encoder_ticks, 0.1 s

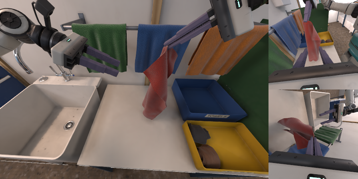R joints 103 56 -65 106 115 -74 -96, 470 -117 1252, 33 67 -67, 30 59 75, 3. L joints 90 59 -72 107 134 -59 -46, 445 69 1180, 6 -87 -49, -100 -4 -5, 52. Torso joints 387. Base. Head 0 45. Camera 151 0 1358, 71 0 -71, 0 -100 0
3217,2689,1312,3252,3352,1208,956,3,3069,2717,1230,3265,3568,1380,1522,52,387,0,0,2048,2048,2561

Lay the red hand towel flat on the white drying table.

3187,2659,1342,3198,3391,1168,851,0,3105,2688,1225,3241,3583,1345,1540,52,387,0,0,2048,2049,2561
